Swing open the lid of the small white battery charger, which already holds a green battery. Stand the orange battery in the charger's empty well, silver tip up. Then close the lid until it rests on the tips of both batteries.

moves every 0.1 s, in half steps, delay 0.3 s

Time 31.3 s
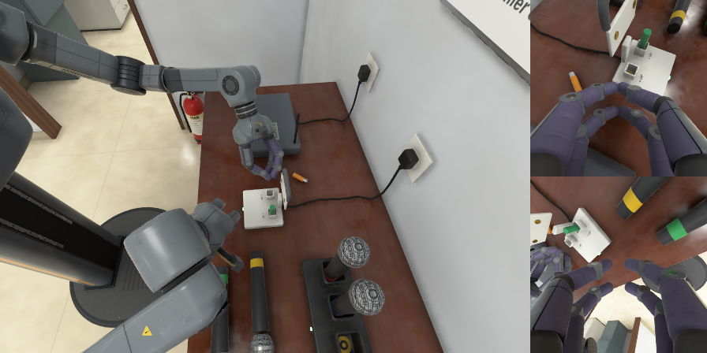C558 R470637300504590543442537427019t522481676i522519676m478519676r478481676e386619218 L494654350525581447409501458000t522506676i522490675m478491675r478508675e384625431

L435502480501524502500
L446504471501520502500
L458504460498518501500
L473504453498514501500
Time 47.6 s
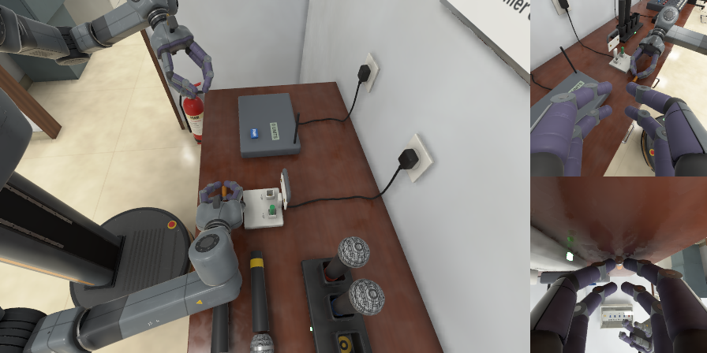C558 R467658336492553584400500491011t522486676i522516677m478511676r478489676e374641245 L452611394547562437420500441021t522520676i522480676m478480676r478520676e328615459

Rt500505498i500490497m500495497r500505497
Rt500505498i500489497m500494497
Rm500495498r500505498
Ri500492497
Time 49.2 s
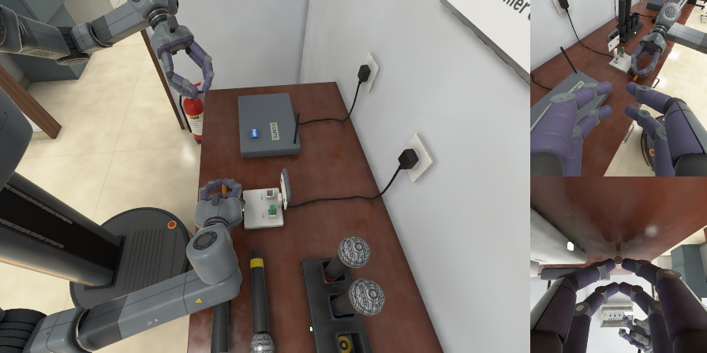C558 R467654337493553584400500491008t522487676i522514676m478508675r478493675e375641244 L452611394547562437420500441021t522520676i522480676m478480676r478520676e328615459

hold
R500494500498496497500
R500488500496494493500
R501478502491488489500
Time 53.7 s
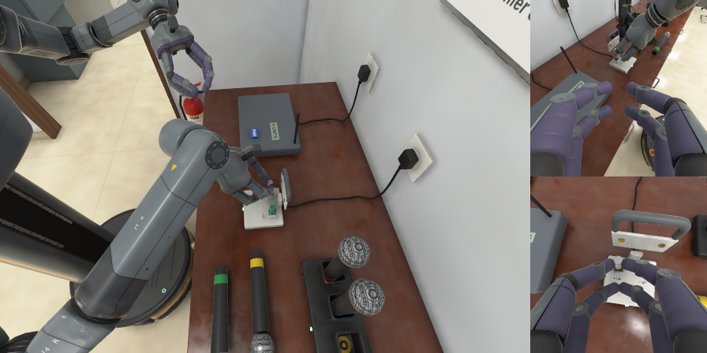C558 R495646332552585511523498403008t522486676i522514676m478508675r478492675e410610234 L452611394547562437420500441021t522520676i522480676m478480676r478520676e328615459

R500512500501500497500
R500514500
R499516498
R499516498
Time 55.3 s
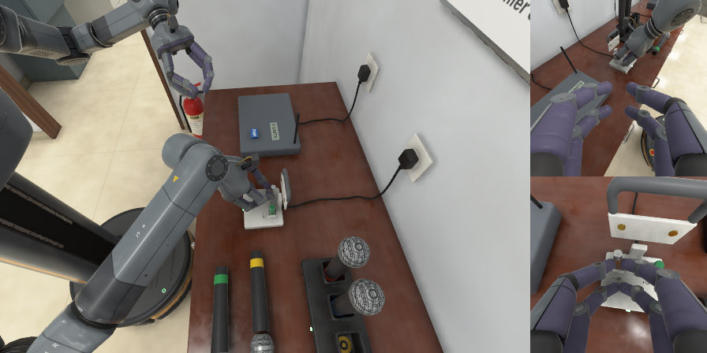C558 R495653332554583512523499403009t522485676i522514676m478510675r478491675e407612232 L452611394547562437420500441021t522520676i522480676m478480676r478520676e328615459

R497484499r500495501
R497470499e503498501
R496456498500502500500
R497440495500504500500m500501500
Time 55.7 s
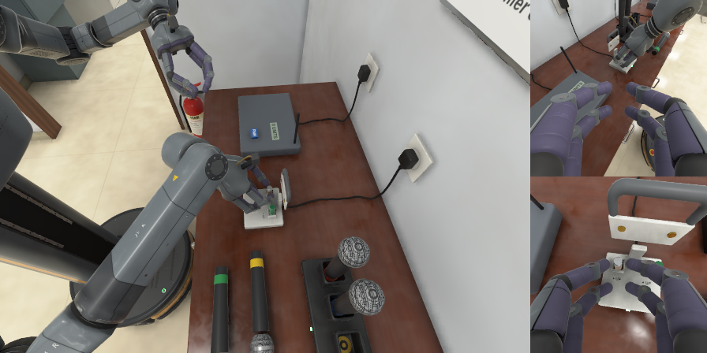C558 R494652332554583512523499403025t522478676i522522676m478521675r478479676e407612232 L452611394547562437420500441021t522520676i522480676m478480676r478520676e328615459

R499428491500506500500
R504416486502508499500
R505410485501510497500
R521412485501512497500e525476515
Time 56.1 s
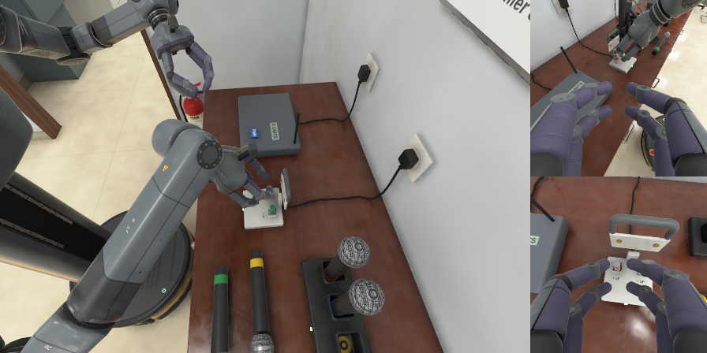C558 R494641331554583511521499402026t522478676i522522676m478522676r478478676e409610232 L452611394547562437420500441021t522520676i522480676m478480676r478520676e328615459

R540424488501510497500e528478523
R559454493499508498500e528480528
R573480499499508498500
R576500499501506497500
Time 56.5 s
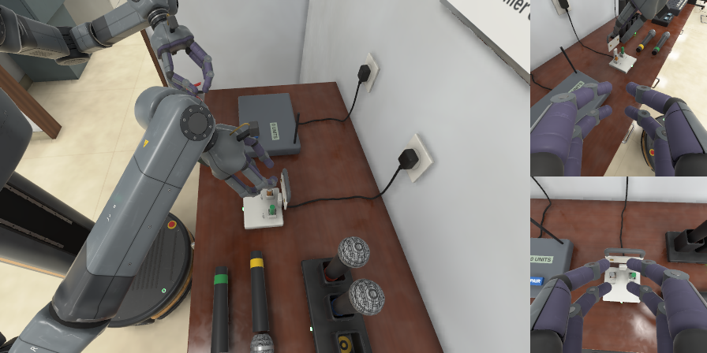C558 R497622328557582508514500401026t522478676i522523676m478523676r478478676e414604233 L452611394547562437420500441021t522520676i522480676m478480676r478520676e328615459

R567508500501504497500
R549518501
R533522501
R517520502
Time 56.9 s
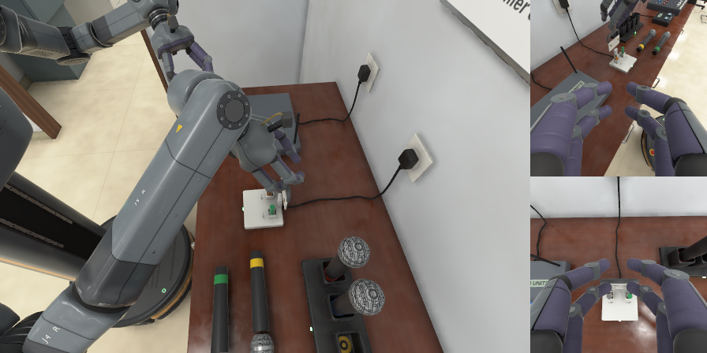C558 R515618327558582504508500400026t522478676i522523676m478523676r478478676e420600241 L452611394547562437420500441021t522520676i522480676m478480676r478520676e328615459

R506512499
R502506499
hold
hold
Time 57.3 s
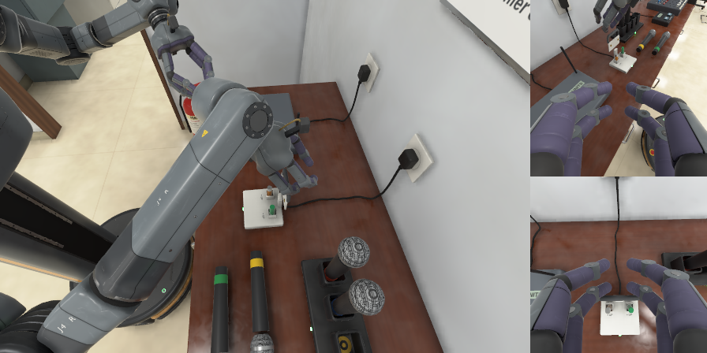C558 R519622328558581504508500400026t522478676i522523676m478523676r478478676e421600243 L452611394547562437420500441021t522520676i522480676m478480676r478520676e328615459

R493500500
R485502497
R471504498
R460506498500502500500e486514485
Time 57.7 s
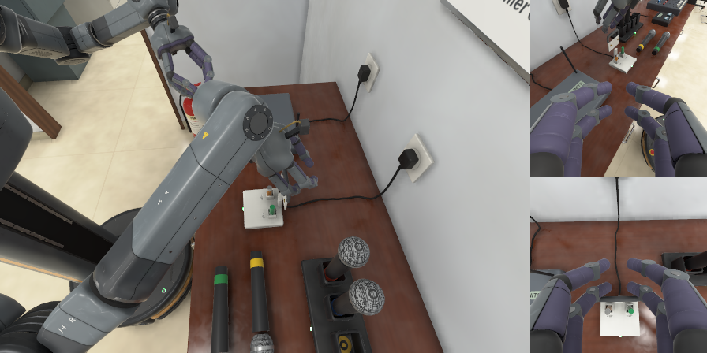C558 R519622328558581504508500400026t522478676i522523676m478523676r478478676e421600243 L452611394547562437420500441021t522520676i522480676m478480676r478520676e328615459

R454510497e483518482
R451516496r500499500
R453520495
R456526496
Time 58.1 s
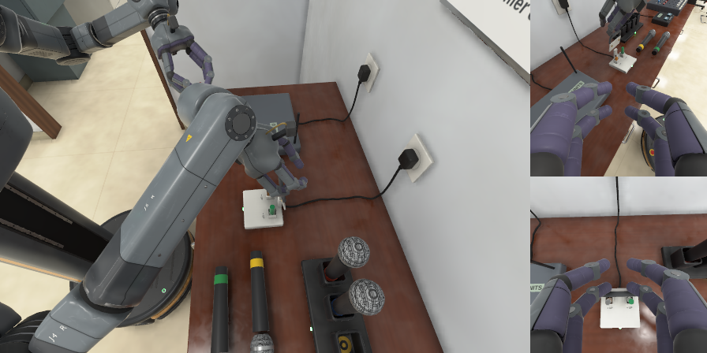C558 R511624327559581504507500400026t522478676i522523676m478523676r478478676e418603239 L452611394547562437420500441021t522520676i522480676m478480676r478520676e329616459

R460528498
R464530498
R471526498
R480522498
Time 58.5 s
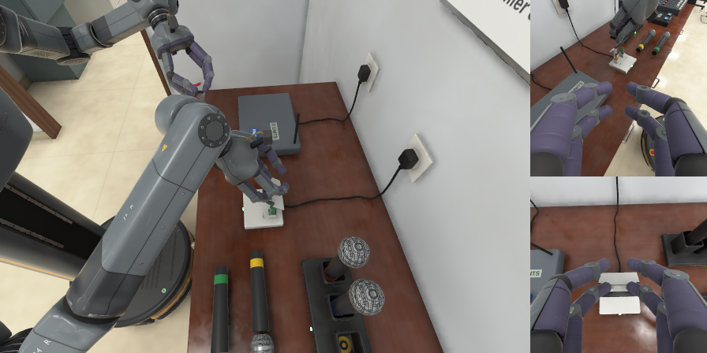C558 R502628326559581504507500400026t522478676i522523676m478523676r478477676e414605235 L452611394547562437420500441021t522520676i522480676m478480676r478520676e329616459

R485518497
R486518499
R490514499
R495508499
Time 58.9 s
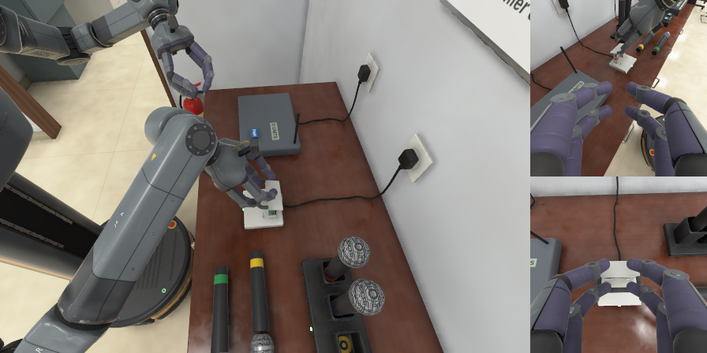C558 R496634326559581504507500400026t522478676i522523676m478523676r478477676e410607231 L452611394547562437420500441021t522520676i522480676m478480676r478520676e329616459

R497506499
R500506500
R500506500
R500506500
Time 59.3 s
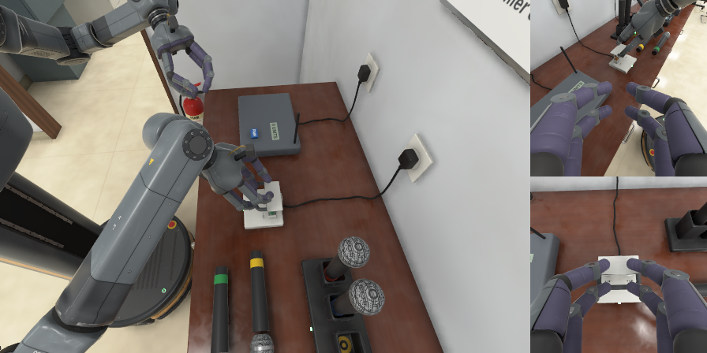C558 R494636326558581504507500400026t522478676i522523676m478523676r478477676e409608230 L452611394547562437420500441021t522520676i522480676m478480676r478520676e329616459

hold
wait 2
R497498499t500491500i500509500m500510500r500490500
R495486499t500483500i500517500m500521500r500479500
R491466496m500518500r500479499
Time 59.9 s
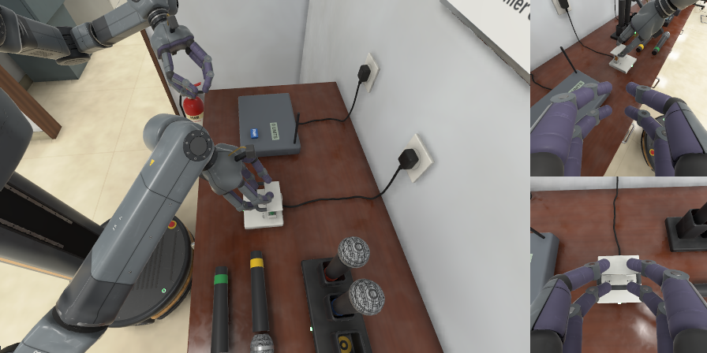C558 R494637326559581504507500400026t522478676i522523676m478523676r478477676e409608230 L452611394547562437420500441021t522520676i522480676m478480676r478520676e328616459

R484448493m500509500r500490500e502492496
R472438484m500501500r500499500
R459434473
R449430465r500502500
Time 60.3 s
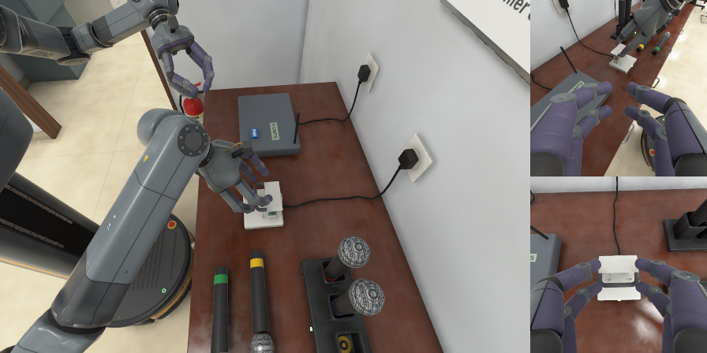C558 R493632325558581504507500400056t522462676i522537676m478540676r478459676e410607230 L452611394547562437420500441021t522520676i522480676m478480676r478520676e329616459

R444432461
R444436461
R451442464
R464458475
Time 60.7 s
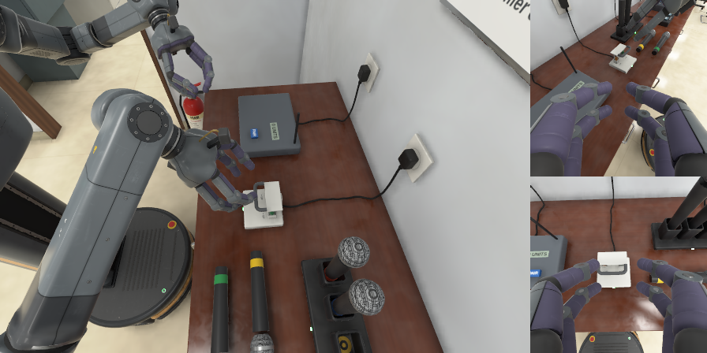C558 R482615318559581504507500400060t522461676i522539676m478540676r478460676e408602223 L452611394547562437420500441021t522520676i522480676m478480676r478520676e328615459

R479474484
R490488492
hold
hold
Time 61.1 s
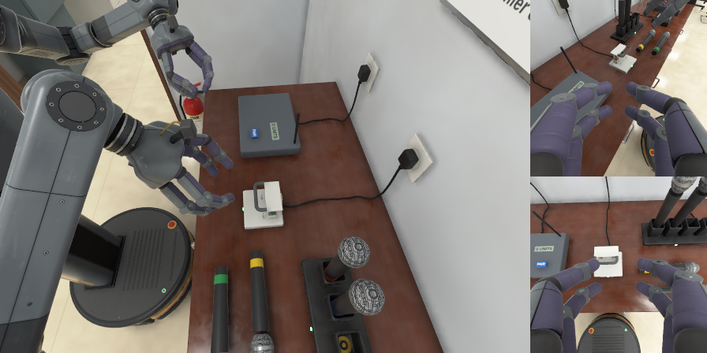C558 R474606312559581504507500400060t522461676i522539676m478540676r478460676e406598218 L452611394547562437420500441021t522520676i522480676m478480676r478520676e328615459

hold
hold
hold
hold
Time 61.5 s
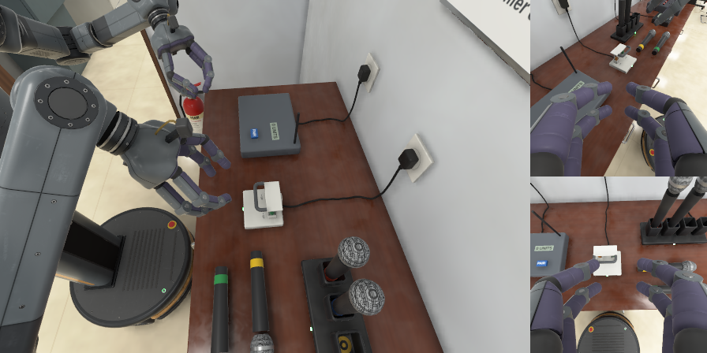C558 R473605312558581504507500400060t522461676i522539676m478540676r478460676e406597217 L452611394547562437420500441021t522520676i522480676m478480676r478520676e328615459

hold
hold
hold
hold
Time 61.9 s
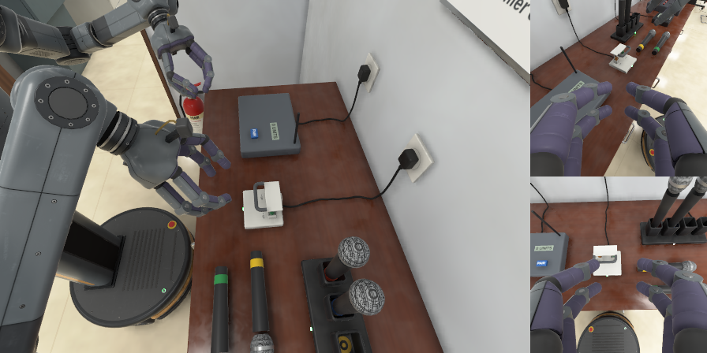C558 R473605312558581504507500400060t522461676i522539676m478540676r478460676e406597217 L452611394547562437420500441021t522520676i522480676m478480676r478520676e328615459

done
